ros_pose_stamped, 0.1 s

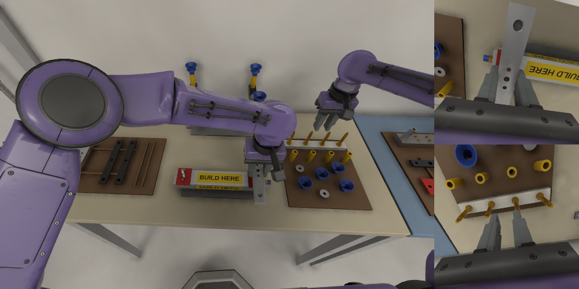R 563 -374 969, 0 0 -100, 9 100 0, 24. L 415 -137 951, 0 0 -100, 9 100 0, 30. Base. Camera 125 -4 1463, 61 -3 -79, -5 -100 0
right_pose: {position: {x: 0.5631, y: -0.3742, z: 0.9688}, orientation: {x: -0.044, y: -0.999, z: -0.002, w: 0.001}}
right_gripper: {position: 0.0240}
left_pose: {position: {x: 0.4148, y: -0.1370, z: 0.9510}, orientation: {x: -0.046, y: -0.999, z: 0.001, w: 0.001}}
left_gripper: {position: 0.0299}
base: {forward: 0.0000, left: 0.0000, turn_left: 0.000}

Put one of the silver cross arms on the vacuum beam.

right_pose: {position: {x: 0.5629, y: -0.3741, z: 0.9690}, orientation: {x: -0.044, y: -0.999, z: -0.001, w: 0.001}}
left_pose: {position: {x: 0.4139, y: -0.1372, z: 0.9439}, orientation: {x: -0.047, y: -0.999, z: 0.001, w: 0.001}}
left_gripper: {position: 0.0000}
